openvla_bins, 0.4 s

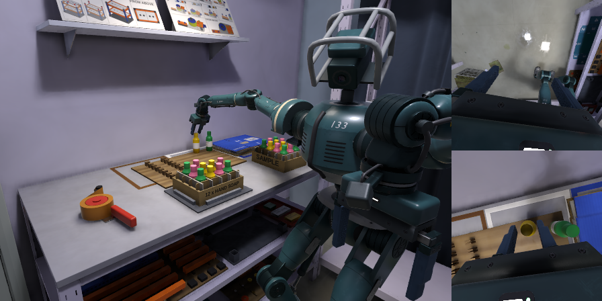R -175 -109 1628, -30 76 58, 74 -20 64, 42. L 215 162 406, 0 96 29, -46 -26 85, 110. Base. Camera 512, 0 -96 -29

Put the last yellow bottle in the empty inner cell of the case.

128 137 131 128 128 128 97 128 128 128 128 128 128 255 128 128 128
